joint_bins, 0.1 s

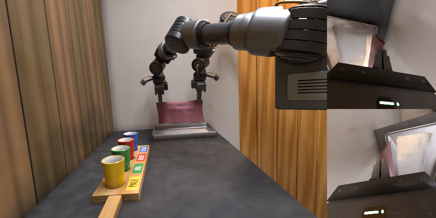R joints 125 5 -129 108 -70 11 -33, 540 -188 176, 25 -35 -90, -52 74 -43, 2. L joints 105 -10 -122 42 -47 32 15, 716 -64 177, 25 -35 -90, 52 -74 43, 2. Torso joints 692. Base. Camera 70 805 266, 58 -80 -12, -81 -58 -7

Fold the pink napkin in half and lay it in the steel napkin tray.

128 128 128 128 128 128 128 1 128 128 128 128 128 128 128 0 128 128 128 128
